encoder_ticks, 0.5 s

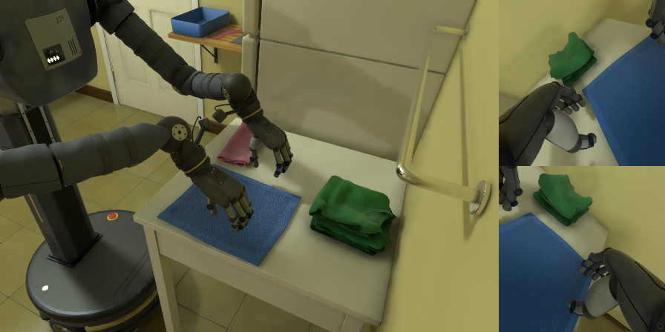R joints 68 35 -83 94 37 -67 67, 622 -134 861, 3 0 -100, 100 -1 3, 51, tips 15 14 124, 21 80 125, 4 80 125, -13 80 121, -27 83 109. L joints 43 11 -38 82 18 -76 24, 649 67 859, 2 0 -100, -98 21 -2, 51, tips 15 -14 125, 21 -80 126, 4 -80 125, -13 -80 122, -28 -83 109. Torso joints 684. Base. Camera 833 -635 1422, -25 75 -61, 94 34 4
2827,2450,1102,3116,2465,1281,2816,51,15,14,124,21,80,125,4,80,125,-13,80,121,-27,83,109,2540,2171,1617,2983,2255,1183,2326,51,15,-14,125,21,-80,126,4,-80,125,-13,-80,122,-28,-83,109,684,0,0,2048

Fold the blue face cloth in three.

2825,2460,1105,3077,2492,1299,2790,51,15,14,124,21,80,125,4,79,125,-12,80,121,-27,83,109,2583,2143,1578,2899,2283,1215,2323,51,15,-14,125,21,-80,126,4,-79,125,-13,-80,122,-28,-82,109,684,0,0,2048
